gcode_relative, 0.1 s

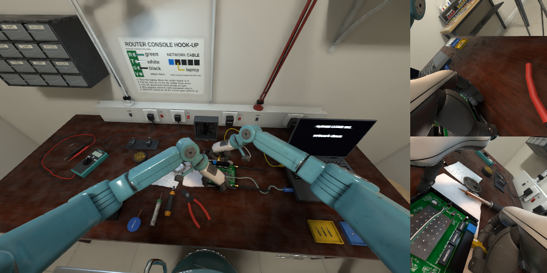R 541 -39 760, -3 1 -100, 23 97 0, 0, tips 15 36 105, 18 58 108, 6 39 65. L 402 -16 766, -1 0 -100, 23 97 0, 47, tips 16 -16 125, 21 -77 126, 6 -79 125. Base. Head 3 47. Camera 163 5 1325, 68 4 -73, 6 -100 0

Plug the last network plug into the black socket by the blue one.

T1 G91 G1 X3.7 Y0.0 Z0.0
T2 G91 G1 X0.0 Y0.0 Z0.0 A0.0 B0.0 C0.0 S47.7
